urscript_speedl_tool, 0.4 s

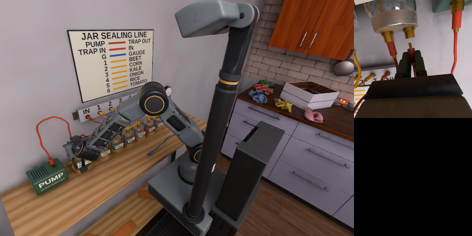R -428 583 628, -69 40 60, -66 0 -75, 13. Base. Camera 757, 5 53 85, 99 -10 0

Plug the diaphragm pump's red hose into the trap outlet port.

speedl(in_tool([0.022, 0.005, 0.010, -0.01, -0.04, 0.00]), a=5)
rq_move(255)
set_base([0.000, 0.000, 0.000])
